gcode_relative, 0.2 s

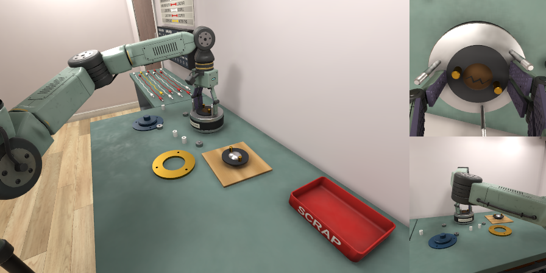R 814 45 82, 0 0 -100, 0 100 0, 81. Base. Camera 319 -465 403, 58 61 -54, 71 -70 -4

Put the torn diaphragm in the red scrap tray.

G91 G1 X0.0 Y-0.6 Z11.6 A0.0 B0.0 C0.0 S77.1
